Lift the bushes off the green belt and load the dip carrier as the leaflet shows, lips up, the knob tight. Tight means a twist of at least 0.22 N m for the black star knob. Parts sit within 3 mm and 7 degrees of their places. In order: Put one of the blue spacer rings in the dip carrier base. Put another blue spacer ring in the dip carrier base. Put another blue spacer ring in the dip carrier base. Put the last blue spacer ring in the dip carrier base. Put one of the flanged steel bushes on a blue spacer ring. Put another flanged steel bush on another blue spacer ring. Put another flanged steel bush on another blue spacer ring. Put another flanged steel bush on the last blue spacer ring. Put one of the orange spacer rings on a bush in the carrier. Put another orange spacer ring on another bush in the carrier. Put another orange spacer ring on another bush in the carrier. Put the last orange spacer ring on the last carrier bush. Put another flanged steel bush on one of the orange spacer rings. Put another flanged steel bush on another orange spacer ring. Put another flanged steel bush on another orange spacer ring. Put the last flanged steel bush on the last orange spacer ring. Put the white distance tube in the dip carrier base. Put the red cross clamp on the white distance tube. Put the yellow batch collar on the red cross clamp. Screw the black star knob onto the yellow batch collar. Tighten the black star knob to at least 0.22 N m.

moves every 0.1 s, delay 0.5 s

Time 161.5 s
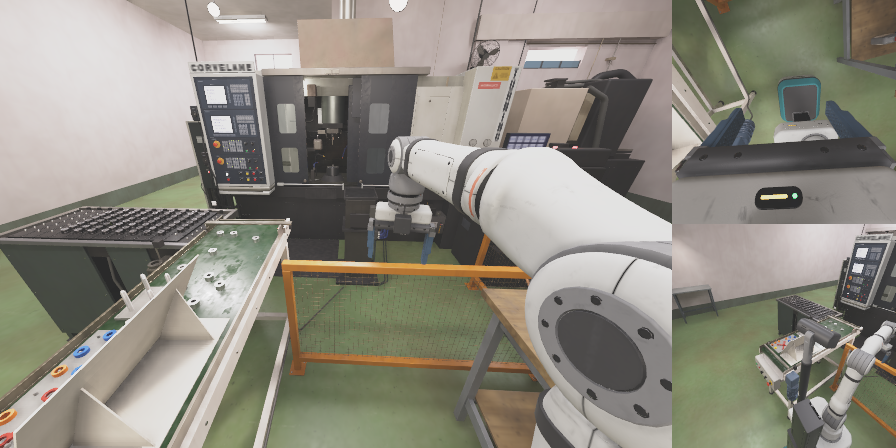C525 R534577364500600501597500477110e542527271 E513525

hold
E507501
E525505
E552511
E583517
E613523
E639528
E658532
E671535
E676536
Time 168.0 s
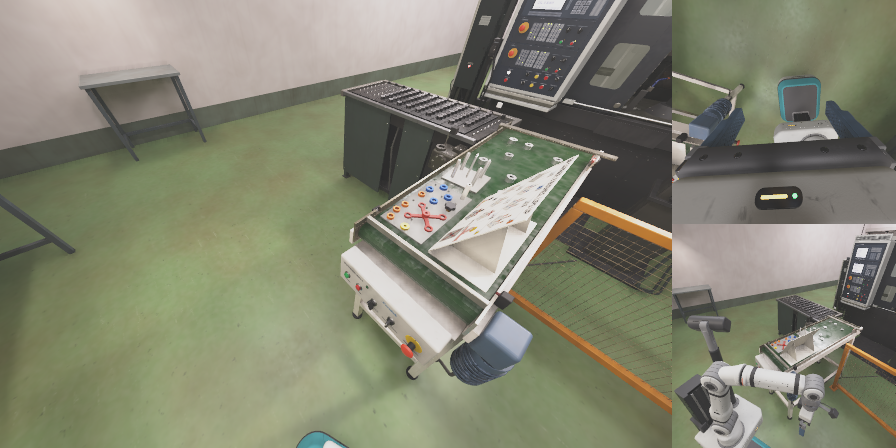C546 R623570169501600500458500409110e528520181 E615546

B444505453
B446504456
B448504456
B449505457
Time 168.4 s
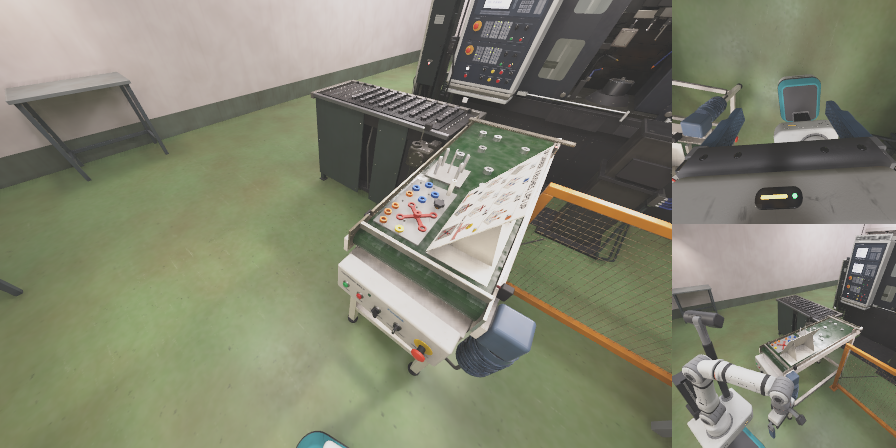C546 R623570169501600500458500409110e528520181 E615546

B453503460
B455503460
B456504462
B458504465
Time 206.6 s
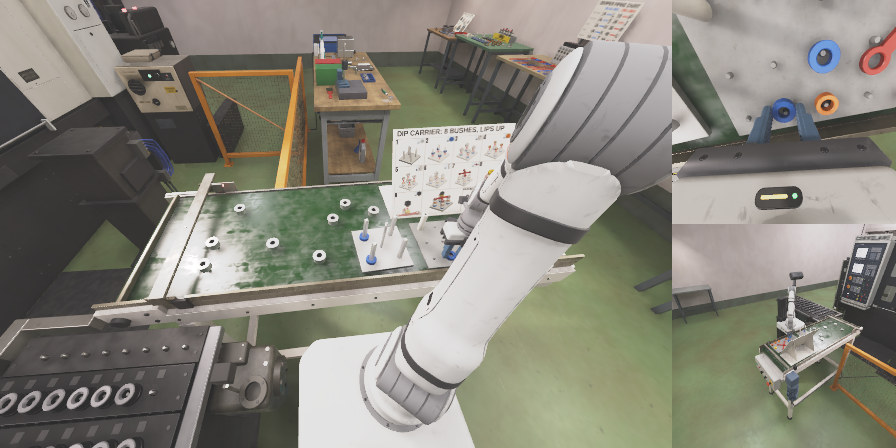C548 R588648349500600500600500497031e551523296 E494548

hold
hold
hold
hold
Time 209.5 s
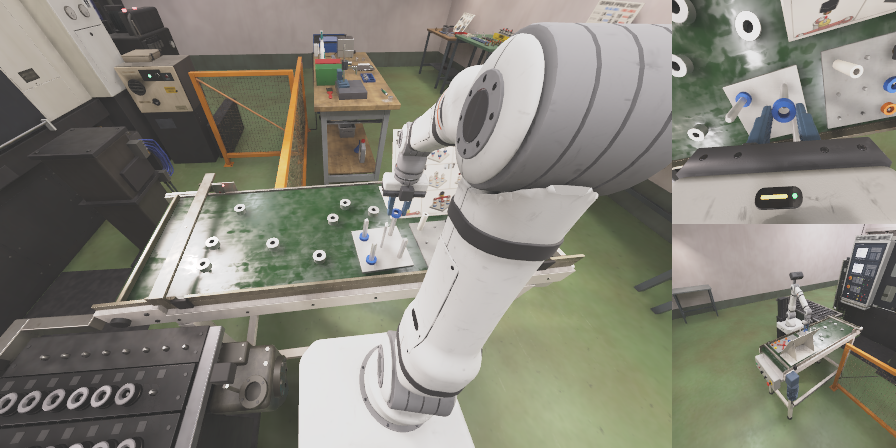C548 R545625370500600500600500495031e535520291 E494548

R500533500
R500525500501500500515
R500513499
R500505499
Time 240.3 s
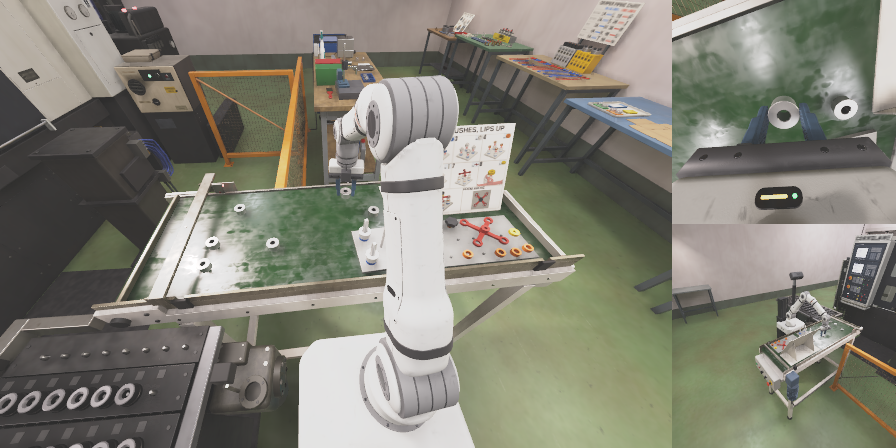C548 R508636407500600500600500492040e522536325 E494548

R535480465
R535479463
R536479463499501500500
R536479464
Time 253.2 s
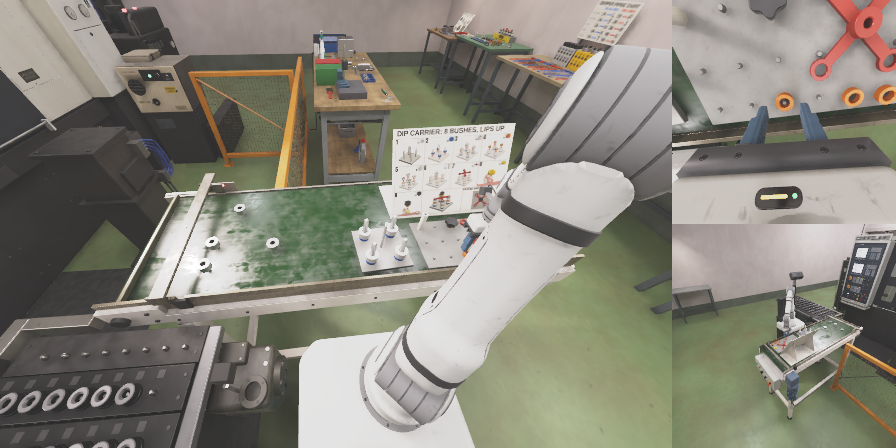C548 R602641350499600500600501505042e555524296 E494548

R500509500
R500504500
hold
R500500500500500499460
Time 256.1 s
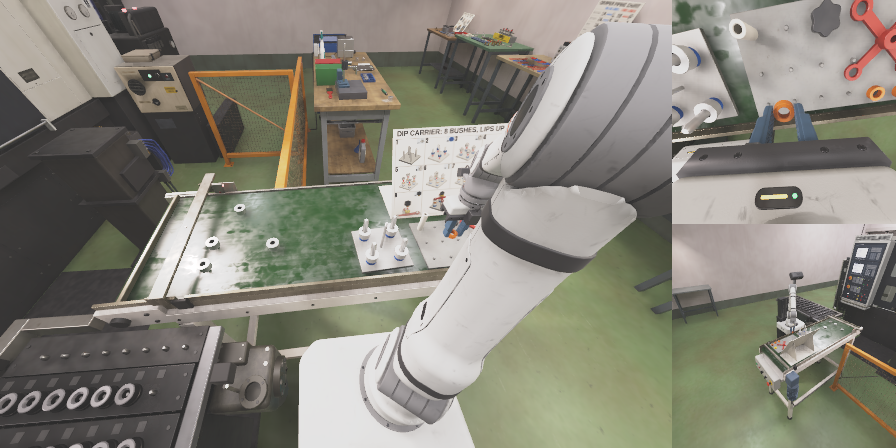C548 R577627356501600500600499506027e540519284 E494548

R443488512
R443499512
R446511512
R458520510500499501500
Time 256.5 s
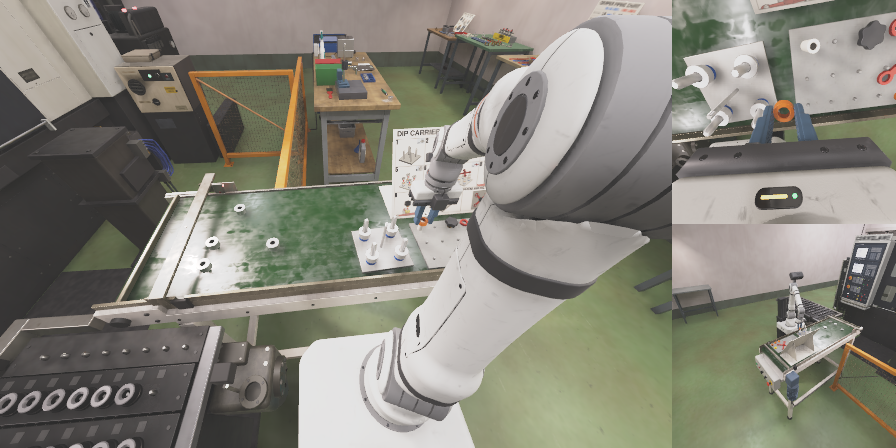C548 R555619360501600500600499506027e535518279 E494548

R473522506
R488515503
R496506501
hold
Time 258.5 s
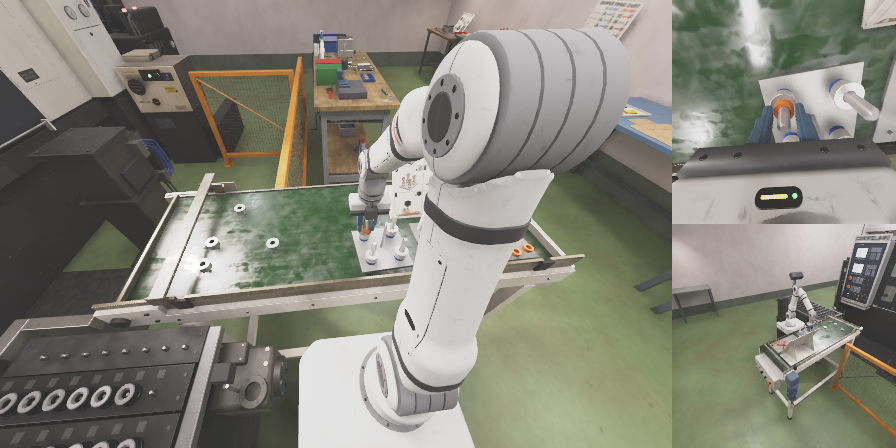C548 R522639367500600500600500507038e530521295 E494548

R501470500
R507456499501501500500
R515455497500503500500
R531465496500506500500
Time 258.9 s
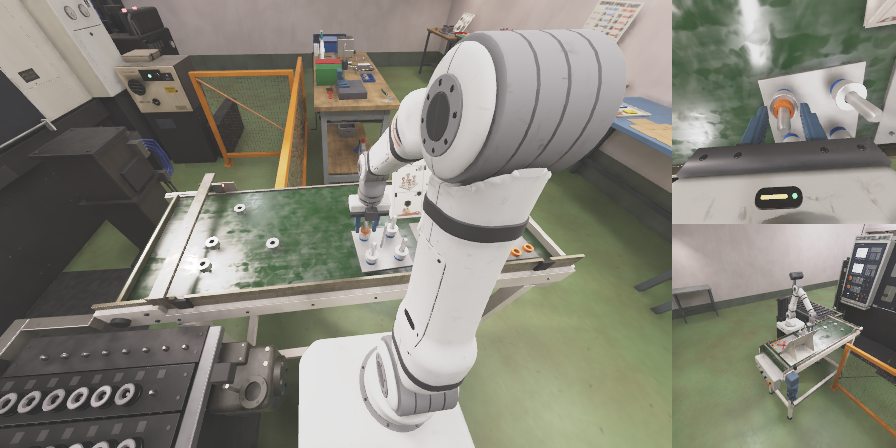C548 R522639367500600500600500507042e530521295 E494548

R545480494499508500500
R553492493499509500500
R555499492500510499500
R555506492500510499500
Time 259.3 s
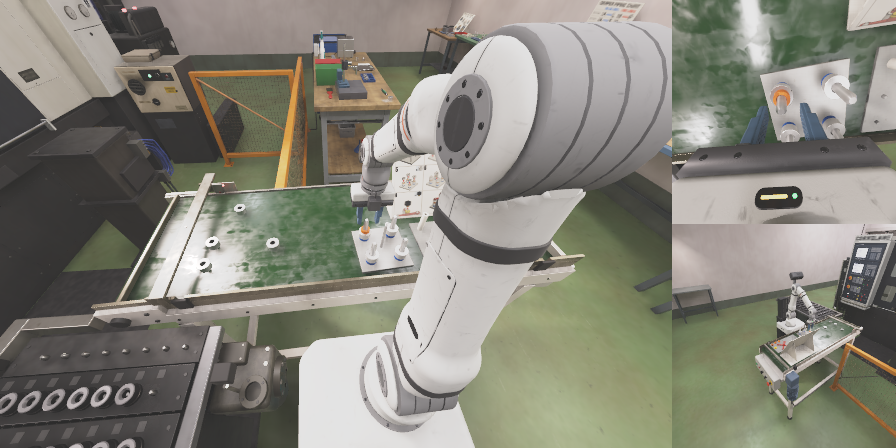C548 R525624367500600501600500505042e531519286 E494548

R555511491500510499500
R555514492499510499500
R555514492500510499500
R555514492500509499500
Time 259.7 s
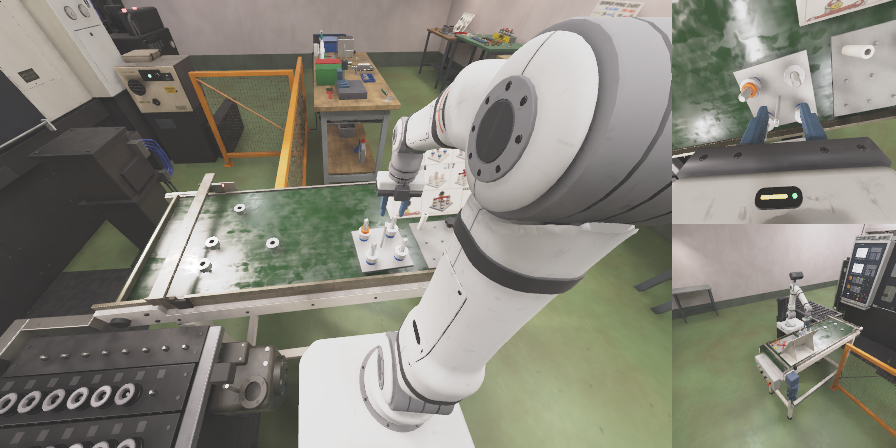C548 R544618364499600500600501493042e534519281 E494548

R555515492500509500500
R554515492500510500500
R554515492500510499500
R555514492500510499500
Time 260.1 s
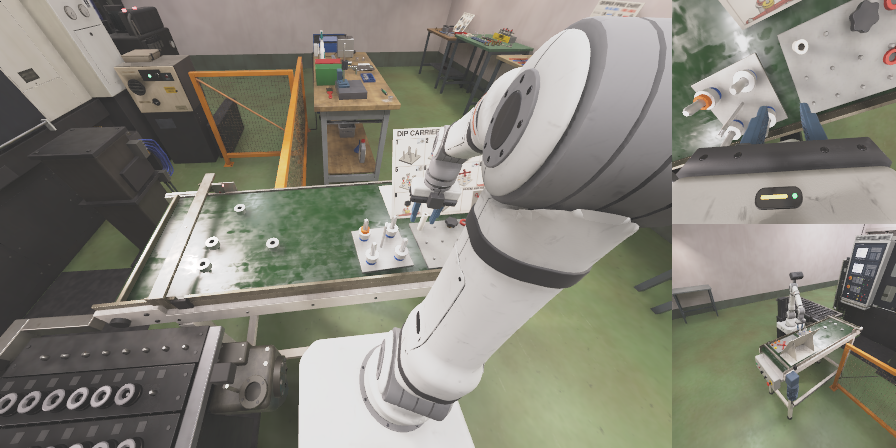C548 R566623361499600500598501479042e538519284 E494548

R555515492499510499500
R555515492499510499500
R554515492500510499500
R554514492500510499500
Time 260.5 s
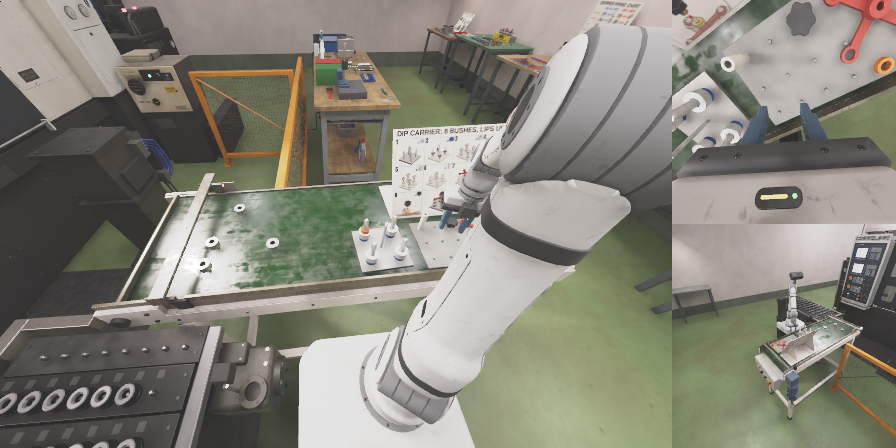C548 R588628357499600500594501466042e546521290 E494548

R552515493500509499500
R541517495500507499500
R527518496500505499500
R513512498
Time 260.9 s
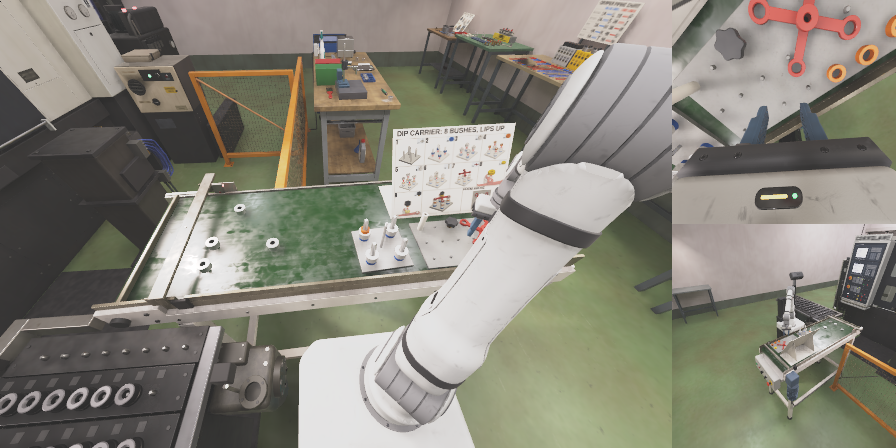C548 R610634354499600500589501454042e558525296 E494548

hold
R500500500500500500500
hold
hold
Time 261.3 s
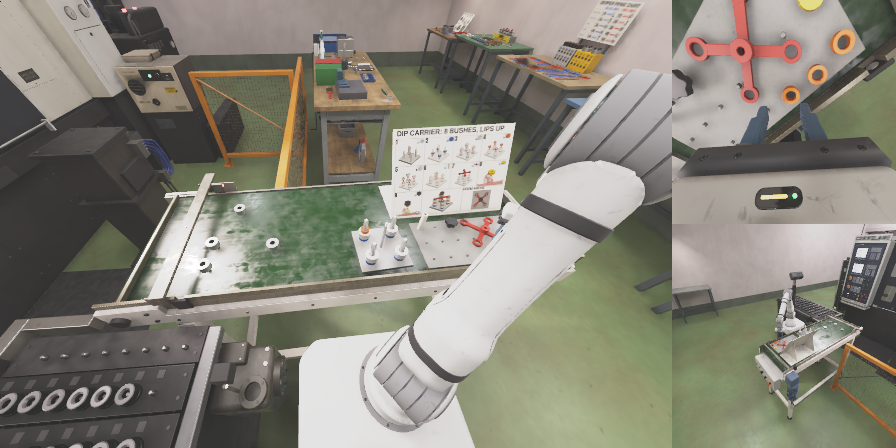C548 R627640352500600500583500445042e569530301 E494548

R499509500
R499517500
R499520500
R500516501
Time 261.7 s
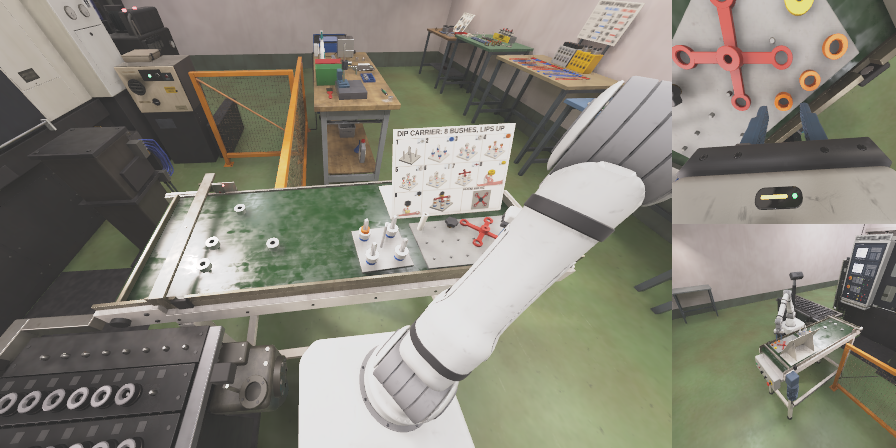C548 R628641351500600500583500444042e570531301 E494548

R500509500
hold
hold
R500499500500500500460
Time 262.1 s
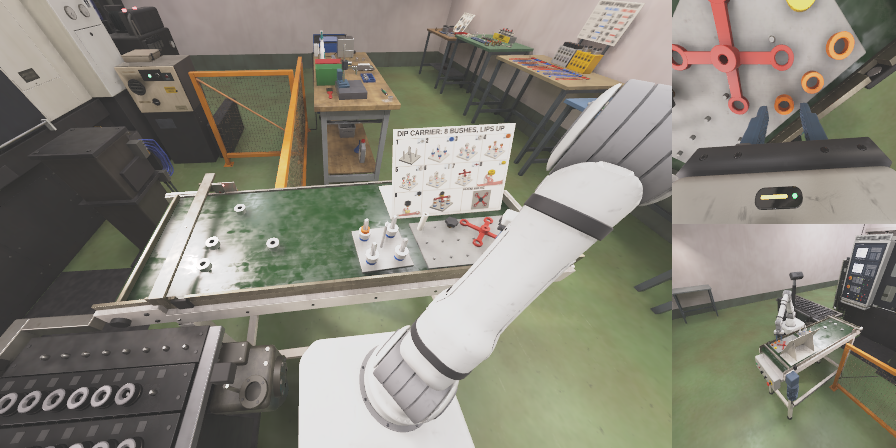C548 R628647351500600500583500444042e572532303 E494548

R500499500500500500460
R500500500500500500460
R500500500500500500463
hold
hold
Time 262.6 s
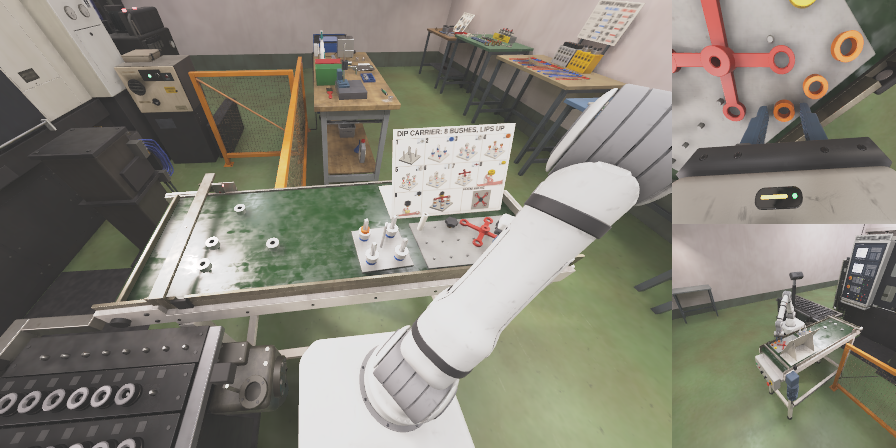C548 R628649351500600500583500444042e573533304 E494548

R500498500
R500487500
R500474500
R500466500
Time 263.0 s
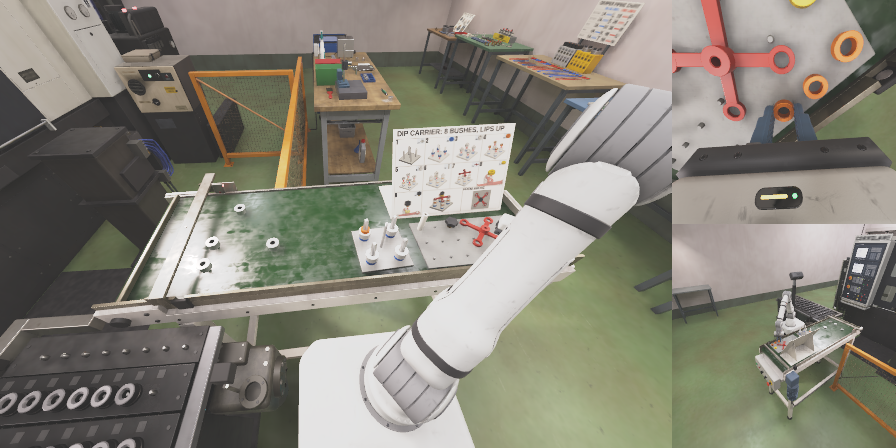C548 R628649352500600500583500444025e573533304 E494548

R500467500
R500479500
hold
hold
hold
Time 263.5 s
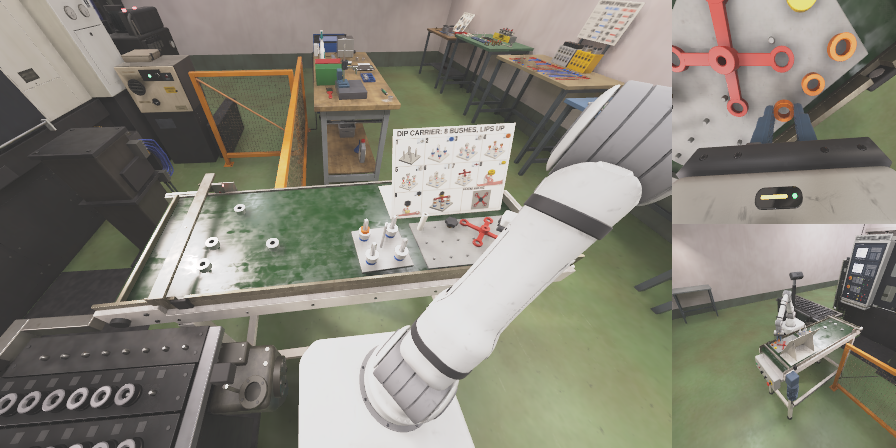C548 R628642352500600500583500444025e569530301 E494548

R485497499500498500500
R469494498500496500500
R455490497500494500500
R449489496500494500500
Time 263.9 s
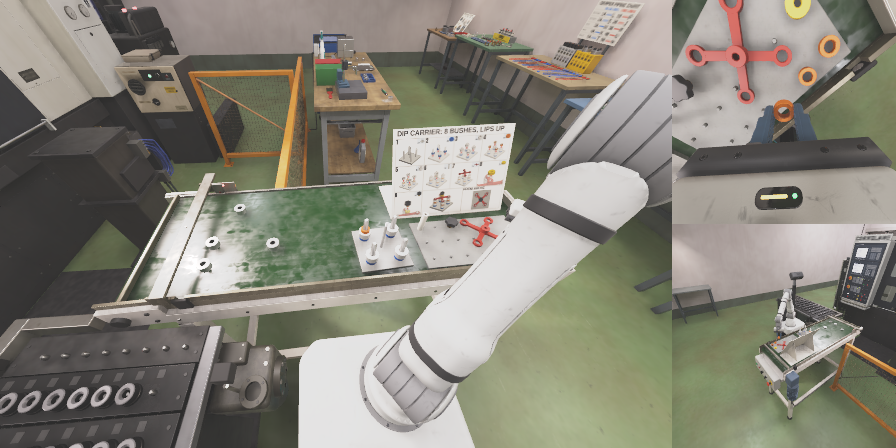C548 R628635352500600500583500444025e568529299 E494548

R446489495500494500500
R444489495500493500500
R444489496500493501500
R444489496500493501500
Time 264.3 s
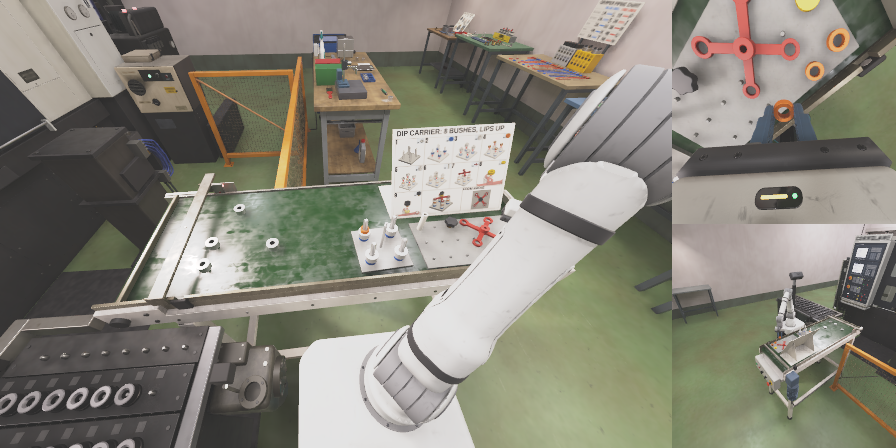C548 R620634351500600500585500447025e561526296 E494548

R444489496500493501500
R444489496500493501500
R445489496500493501500
R445489496500493501500
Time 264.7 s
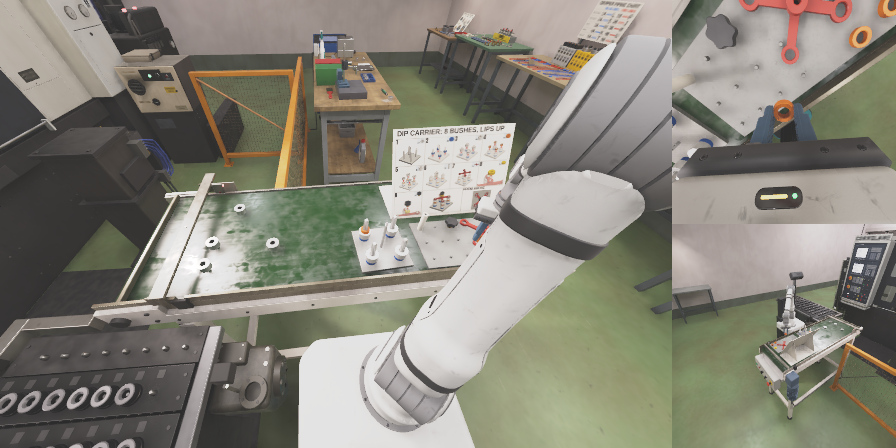C548 R598630349501600500589499455025e547521287 E494548

R444489496500493501500
R444490496500494501500
R444493496500494501500
R444495497500493501500
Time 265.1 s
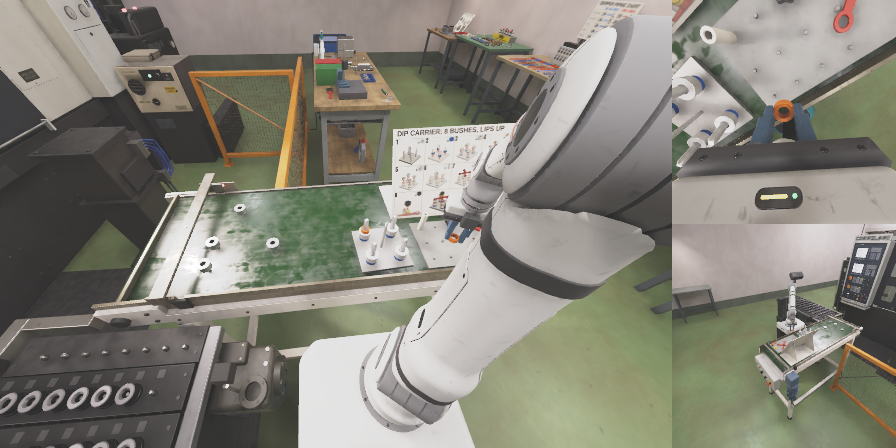C548 R576625348501600500593499464025e537518277 E494548

R444497496499493501500
R446499497500493501500
R457505497500495501500
R470509498500496501500
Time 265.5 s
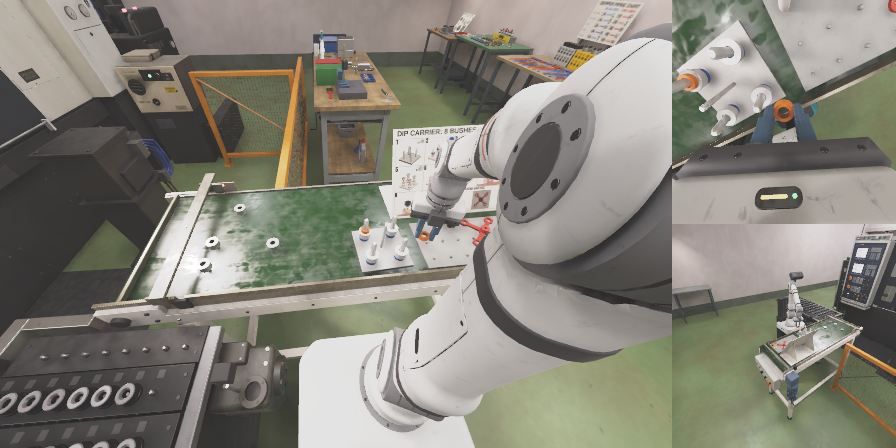C548 R553621346501600500596499472025e532518266 E494548

R485508499
hold
hold
hold
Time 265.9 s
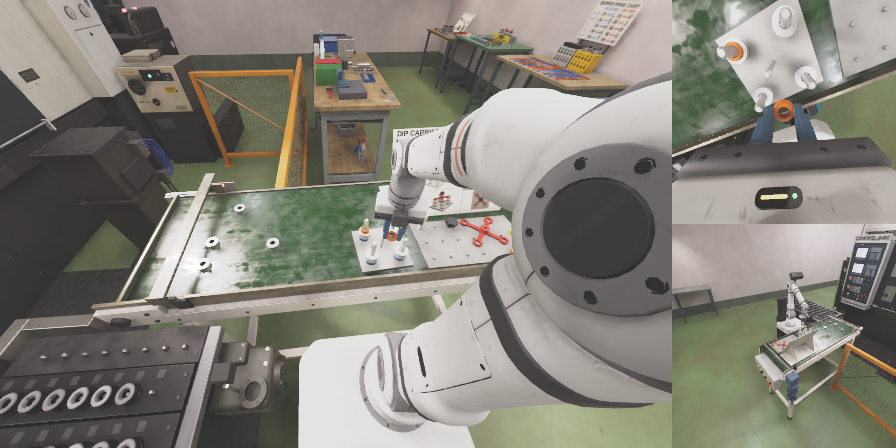C548 R531621345501600500598499482025e533518263 E494548

R500500501
hold
R500501500
R500505500
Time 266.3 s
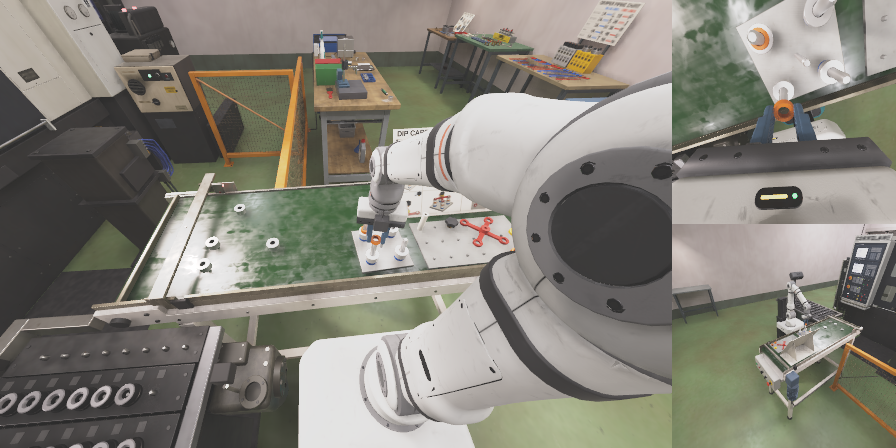C548 R526623344500600500599500484025e533518264 E494548

R500510500
R500513501
R500515501
R500521500
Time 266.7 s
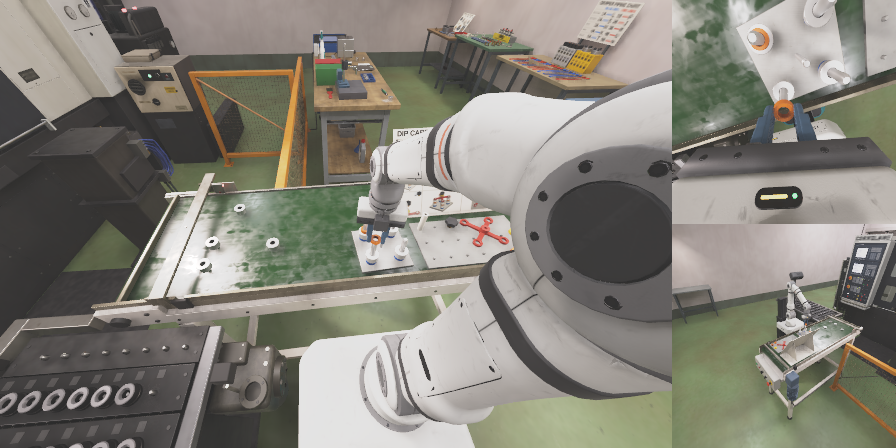C548 R526623344500600500599500484025e533518264 E494548

R500526499
R499525500
R499520500500500500517
R500511500
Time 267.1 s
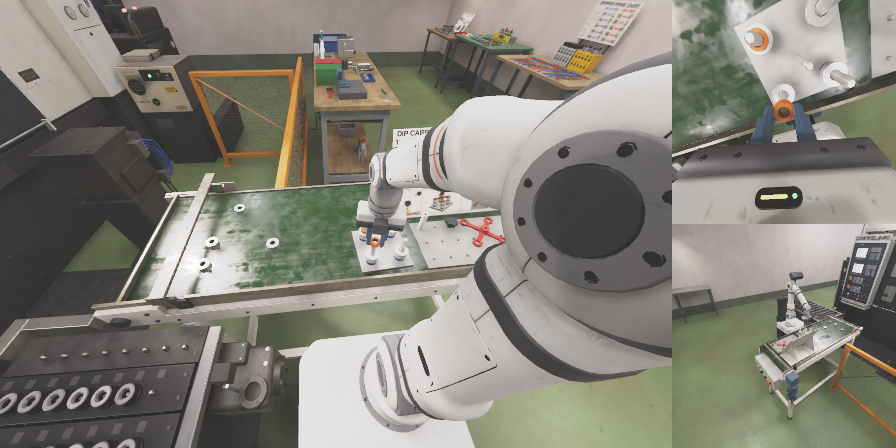C548 R526628345500600500599500484025e533518268 E494548

hold
hold
hold
R500500500
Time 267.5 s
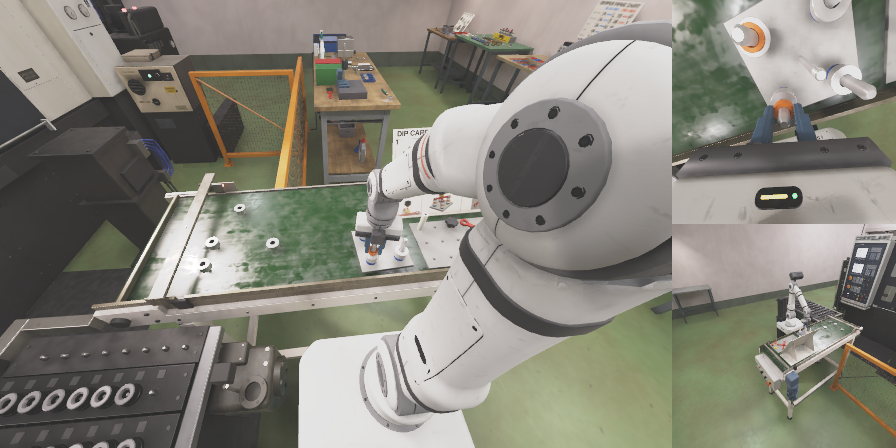C548 R525637345500600500599500484025e532518273 E494548

hold
hold
R500484500
R501468500
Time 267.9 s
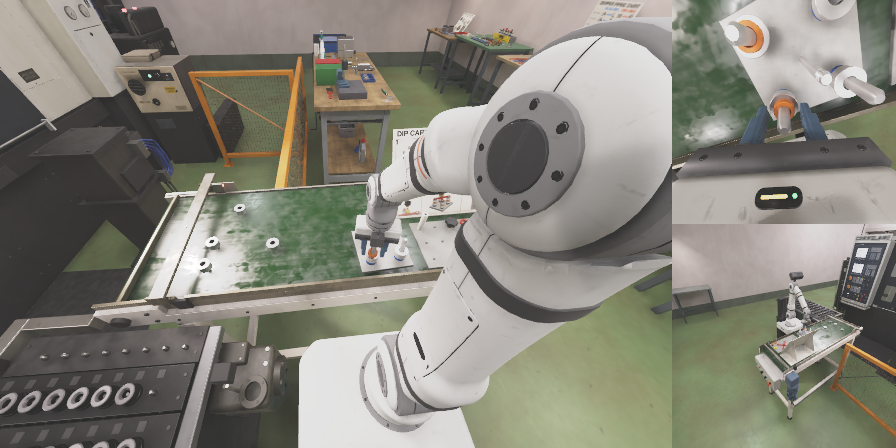C548 R525639345500600500599500484042e532518276 E494548

R509455500
R519455501500501500500
R536469504500502500500
R550487504500502500500
R558498504499502500500
R560501504499502499500
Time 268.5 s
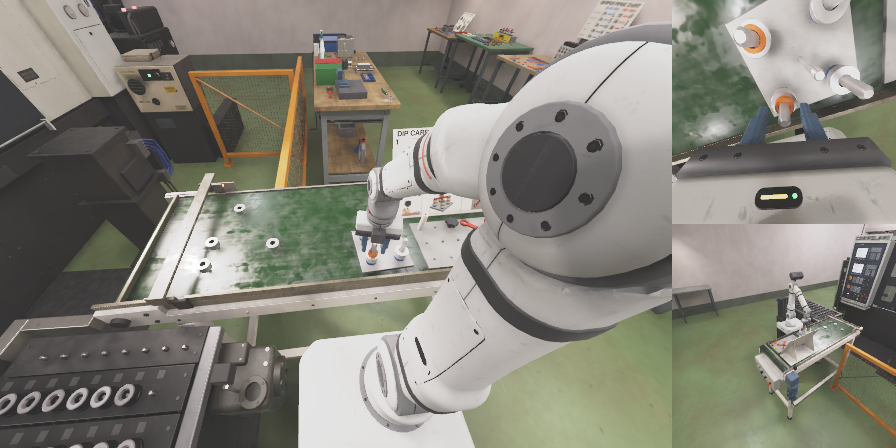C548 R526631345500600500599500484042e533518268 E494548

R560504504500502499500
R560508504500503499500
R559511504
R559513504500502499500
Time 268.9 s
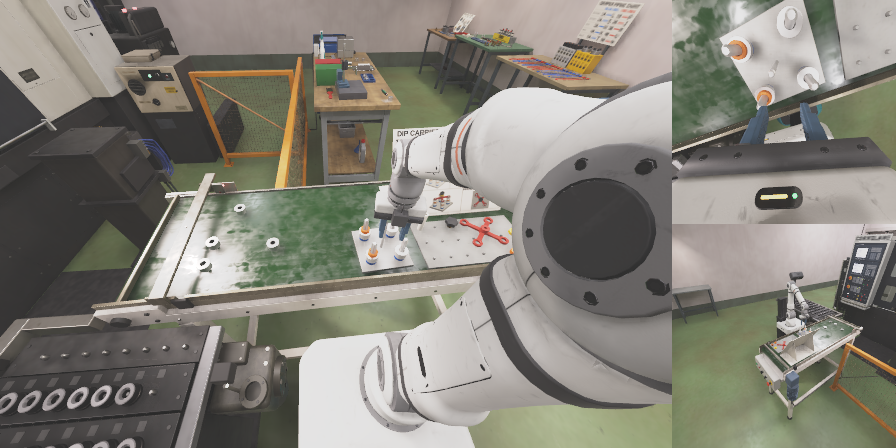C548 R541620346499600500598501482042e532518265 E494548

R559514504500502499500
R559514504500503499500
R559515504
R558515504500502499500
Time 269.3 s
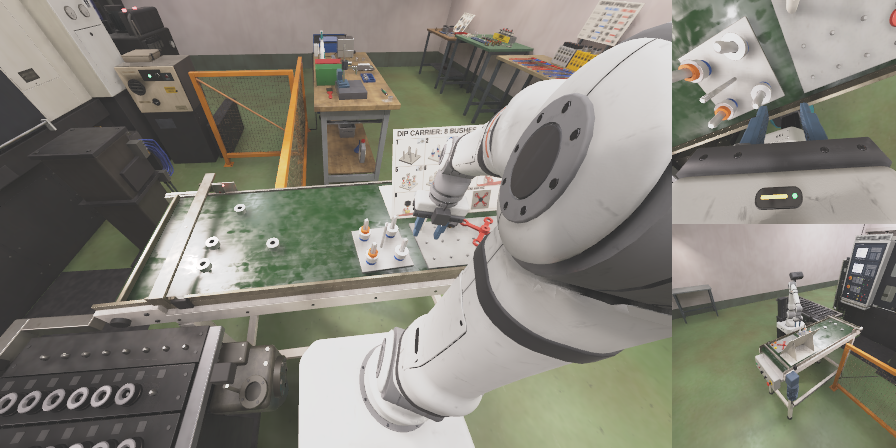C548 R565622347499600500598501479042e535518274 E494548

R558514504500502499500
R559514504500503499500
R559515504
R559515504500502499500
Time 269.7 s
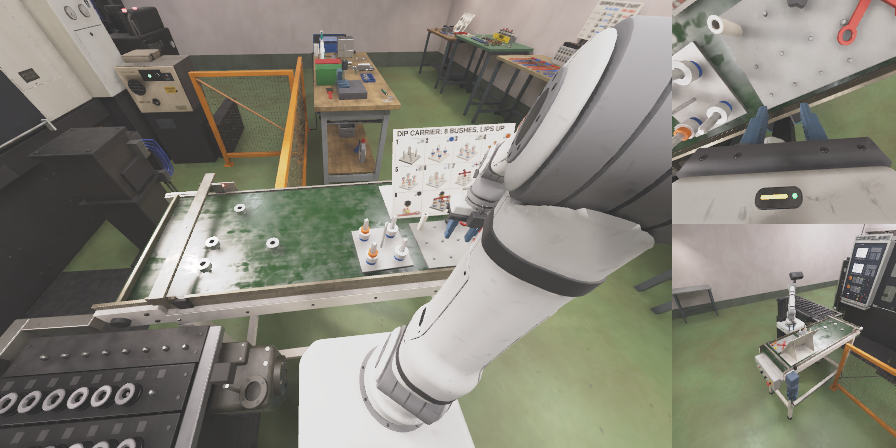C548 R589627349499600500597501476042e545520285 E494548

R558515504500502499500
R556515504500503499500
R544518503
R531518502
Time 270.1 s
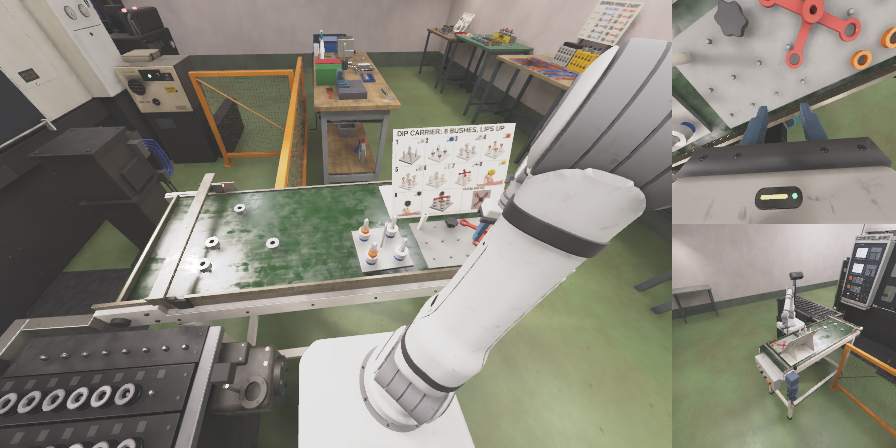C548 R612632350499600500596501473042e559525295 E494548

R515513501
hold
hold
hold
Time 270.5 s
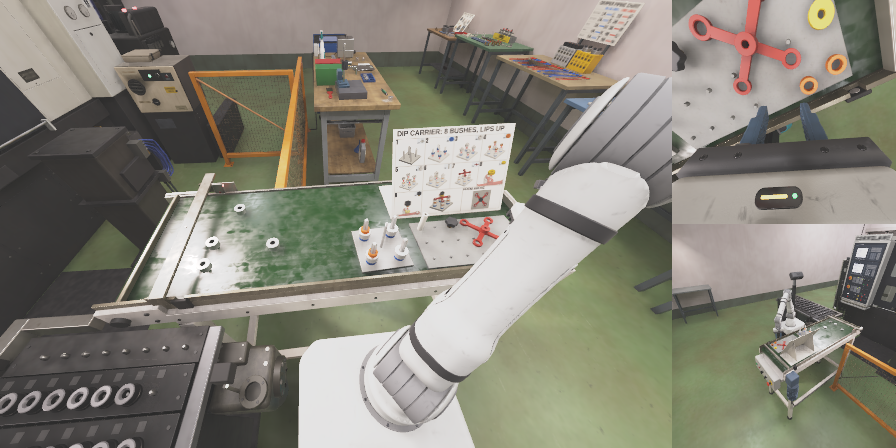C548 R634637352500600500595500470042e574533302 E494548

R501509500
R502518500500501500500
R501521500
R500517500
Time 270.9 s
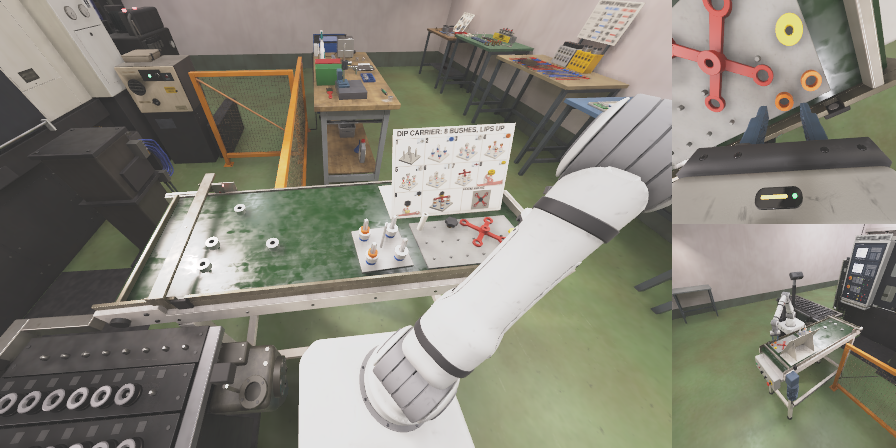C548 R640642352500600500595500470042e577535303 E494548

R500509500
R500503500
hold
R500500500500500500460
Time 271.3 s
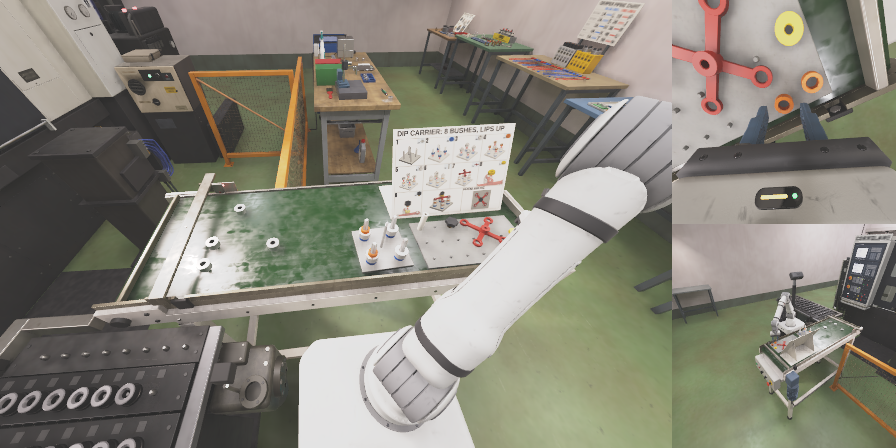C548 R640646352500600500595500469042e579537305 E494548

R500500500500500500460
R500500500500500500460
R500500500500500500465
hold
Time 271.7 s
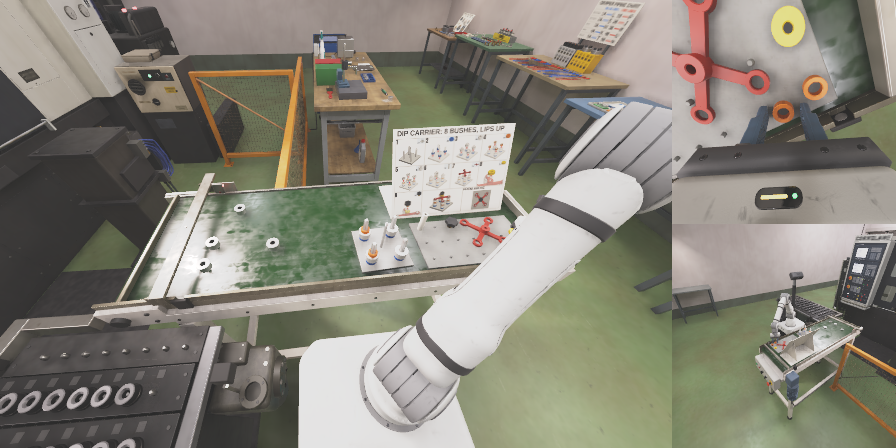C548 R640649352500600500595500469042e580538306 E494548

hold
R500497500
R500486500
R500474500
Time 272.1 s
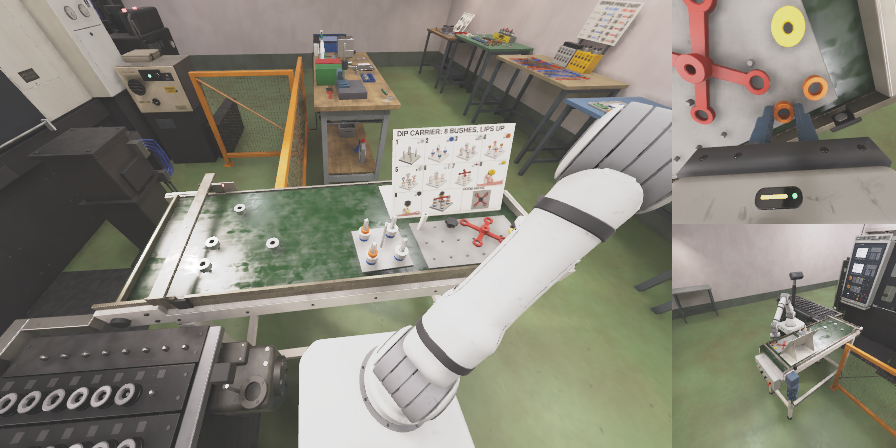C548 R640649352500600500595500469027e580538306 E494548

R500466500
R500468500
R500479500
hold
hold
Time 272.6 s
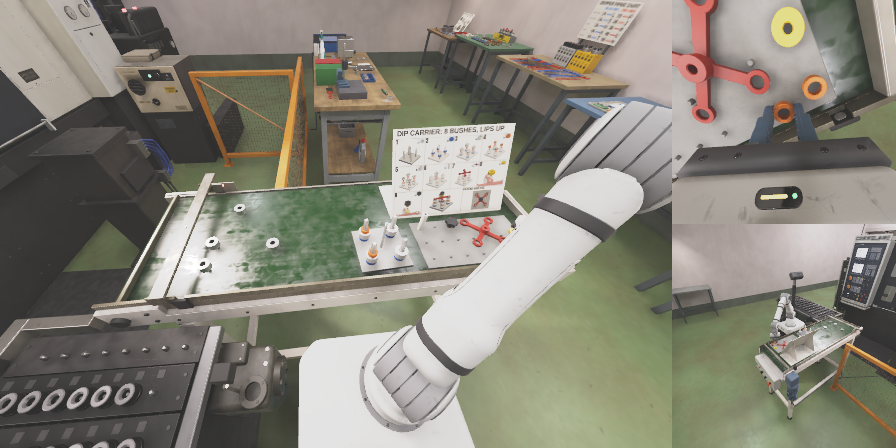C548 R640646352500600500595500469027e578536304 E494548

hold
R484497503
R467494506500499500500
R451491509
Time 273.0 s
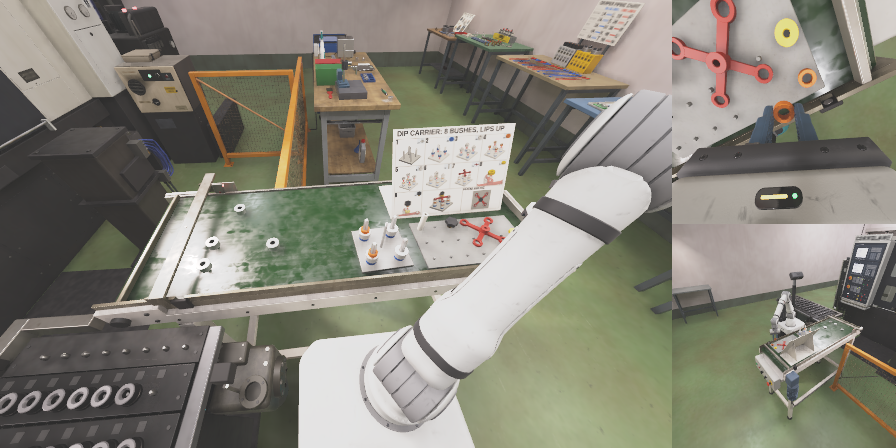C548 R640636352500600500595500469027e575534302 E494548

R445491510500499500500
R443490511
R442490511500499501500
R441490510500499501500
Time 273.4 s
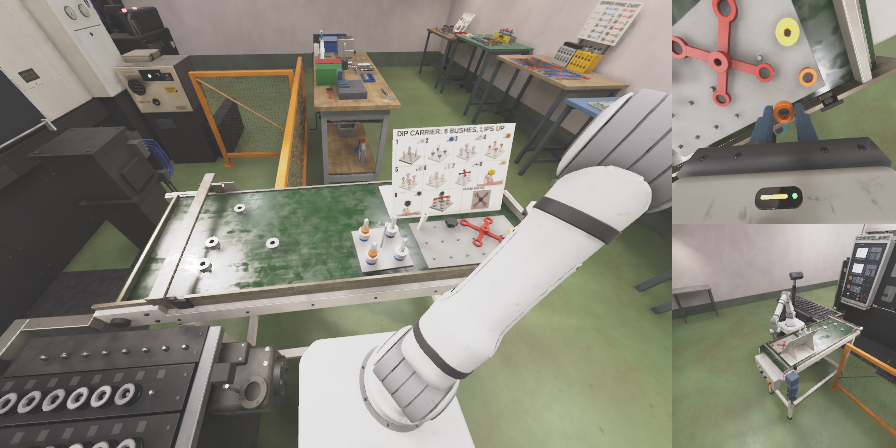C548 R636635353500600500595500469027e571532301 E494548

R441490510500499501500
R441490511
R442490511500499501500
R442490511
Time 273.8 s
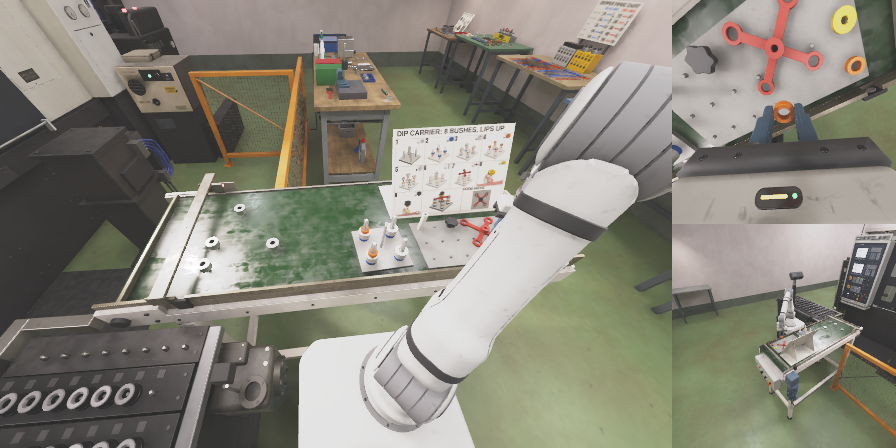C548 R615631357501600500595499470027e558525298 E494548

R442490511500499501500
R441490511500499500500
R441490511
R442490511500499501500
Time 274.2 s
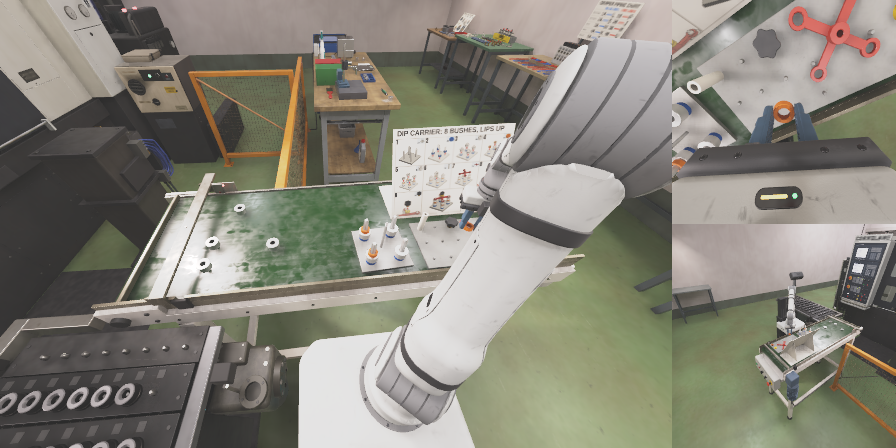C548 R591628361501600500596499471027e547522293 E494548

R444492511
R455500509500499501500
R467506507
R483507504
